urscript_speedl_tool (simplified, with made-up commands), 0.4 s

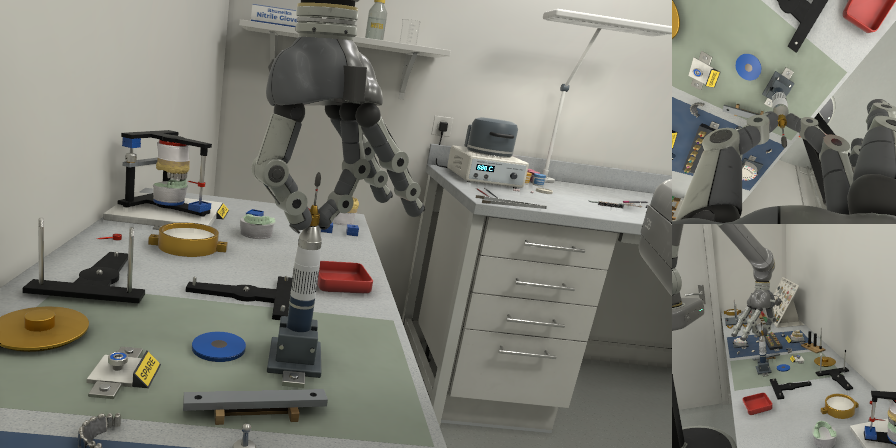R -3 141 569, 7 100 4, 84 -8 53, 6, tips 0 -19 175, 30 112 167, 0 11 177, -30 112 167. Camera 1181, 4 26 96, 99 -13 0

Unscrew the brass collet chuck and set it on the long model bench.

speedl(in_tool([0.004, -0.001, 0.000, -0.01, 0.16, -2.04]), a=5)
rq_move(255)
set_thumb([0.000, 0.000, 0.000])
set_index([0.000, -0.023, 0.012])
set_middle([0.000, 0.000, 0.000])
set_ring([0.000, -0.021, 0.010])
